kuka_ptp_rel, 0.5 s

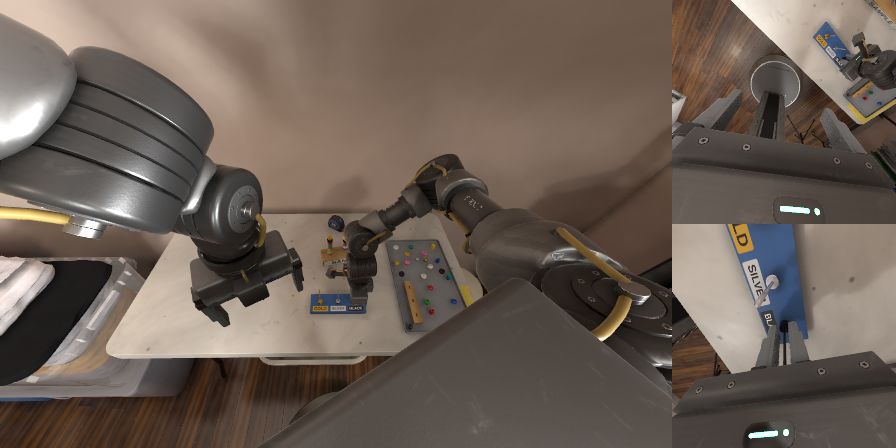R joints 74 35 -121 109 -55 -25 -82, 385 -255 50, 0 0 -100, 89 -47 0, 14. L joints 144 -6 -114 126 -35 27 -136, 317 -10 430, 0 0 -100, 0 -100 0, 110. Torso joints 824. Base. Camera 121 -38 779, 60 -32 -73, -47 -88 0

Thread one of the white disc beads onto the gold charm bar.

R: PTP_REL {A1 10.51, A2 3.70, A3 2.87, A4 12.86, A5 -9.42, A6 5.04, A7 12.29}
L: PTP_REL {A1 0.00, A2 -0.03, A3 0.00, A4 -0.08, A5 -0.01, A6 0.07, A7 -0.03}
